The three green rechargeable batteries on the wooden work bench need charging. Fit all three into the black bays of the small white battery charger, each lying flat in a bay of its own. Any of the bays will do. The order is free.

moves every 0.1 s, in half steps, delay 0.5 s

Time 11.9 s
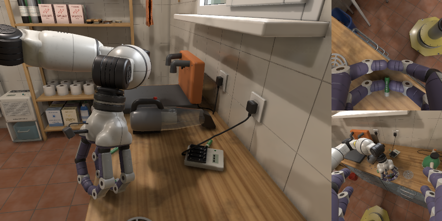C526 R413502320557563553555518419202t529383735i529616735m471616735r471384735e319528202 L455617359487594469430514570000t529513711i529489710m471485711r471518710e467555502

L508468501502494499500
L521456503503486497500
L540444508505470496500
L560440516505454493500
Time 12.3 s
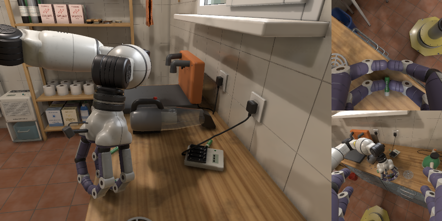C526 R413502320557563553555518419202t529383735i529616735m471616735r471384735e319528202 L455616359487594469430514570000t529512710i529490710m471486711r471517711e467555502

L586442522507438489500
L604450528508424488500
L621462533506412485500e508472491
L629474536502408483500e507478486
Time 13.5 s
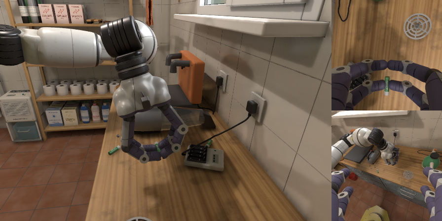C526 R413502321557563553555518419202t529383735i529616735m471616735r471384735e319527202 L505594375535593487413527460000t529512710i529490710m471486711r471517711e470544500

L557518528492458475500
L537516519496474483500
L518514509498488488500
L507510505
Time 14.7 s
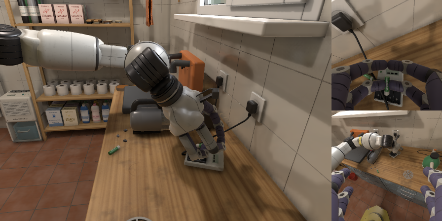C526 R413502320557563553555518419202t529383735i529616735m471616735r471384735e319528202 L543597393563576518488532406000t529512710i529490710m471486711r471517711e471551493

L481516503
L486522502500500500500
L493524501
L498522501
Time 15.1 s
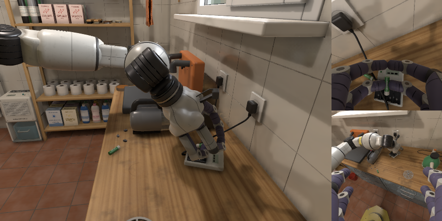C526 R413502320557563553555518419202t529383735i529616735m471616735r471384735e319528202 L542598393563576518488532406000t529512710i529490710m471486711r471517711e471551493

L498514501
L496508501501500504500
L496506501501500507500
L499506498502500509500t500498499i500503498m500505497r500496498
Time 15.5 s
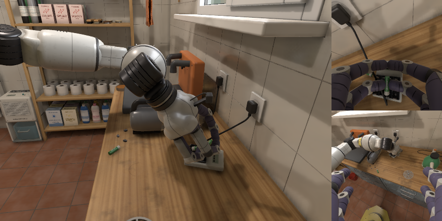C526 R413502320557563553555518419202t529383735i529616735m471616735r471384735e319528202 L538602393563575518488532406000t529512710i529490710m471486711r471517711e470553494

L500506500503500510500t500496498i500507496m500508496r500492496
Lt500495497i500508495m500510494r500491495
Lt500495497i500508496m500510495
L500500500
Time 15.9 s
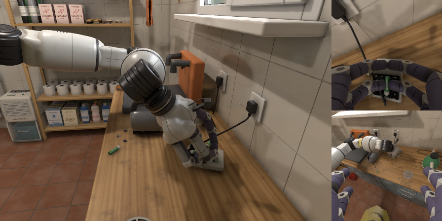C526 R413502320557563553555518419202t529383735i529616735m471616735r471384735e319528202 L538605394562576519488533406000t529512710i529490710m471486711r471517711e470553494

hold
Li500507496
Lt500499498i500502497m500505496r500494496
Lt500506500i500493500m500497498r500500498
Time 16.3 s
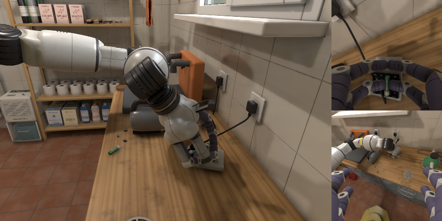C526 R413502320557563553555518419202t529383735i529616735m471616735r471384735e319528202 L538606394558579520486533407000t529512710i529491709m471486711r471517711e471553493

Lt500511502i500487501m500492500r500505500
Lm500491500
Lt500505501r500505501
Lm500496501
Lm500497501
hold
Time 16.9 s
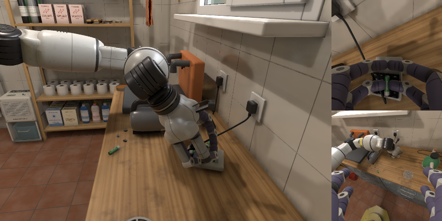C526 R413502320557563553555518419202t529383735i529616735m471616735r471384735e319528202 L538606394558579520486533407002t529515709i529488709m471485710r471517710e471553493

L500498500
L500492500
L500476500m500499501
L501462502
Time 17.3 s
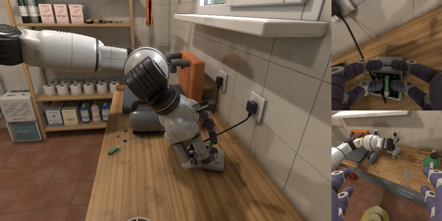C526 R413502320557563553555518419202t529383735i529616735m471616735r471384735e319528202 L538606394558579520486533407019t529522711i529478710m471478710r471523711e471553493

L506466511501506502500m500501500
L511484519501510502500
L515498527501512502500
L513504525501512502500
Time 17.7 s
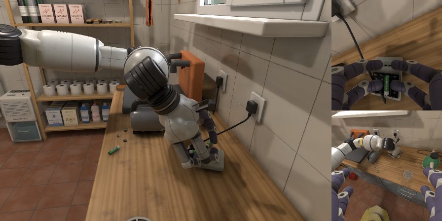C526 R414502320557563553555518419202t529383735i529616735m471616735r471384735e319528202 L538604394558579520486533407019t529522711i529478710m471476711r471523711e471553493

L508508516
L502514506
L500516500
L500514500500500500500
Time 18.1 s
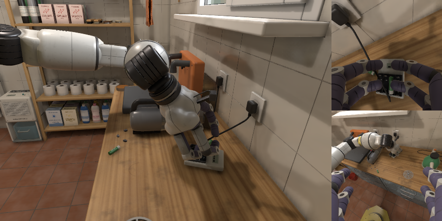C526 R413502320557563553555518419202t529383735i529616735m471616735r471384735e319528202 L539599396559579518482534408019t529522711i529478710m471477711r471523711e470550497

L500512500
L500514500r500502502
L500516500r500503503
L501518502r500505504
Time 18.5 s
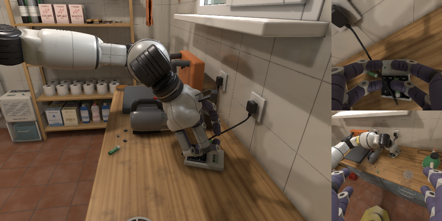C526 R413502320557563553555518419202t529383735i529616735m471616735r471384735e319528202 L541601399559580515478534409019t529522711i529478710m471477711r471522710e469550500

L501518502r500507505
L500518500r500508505
L502518499r500509506
L500514497r500509505
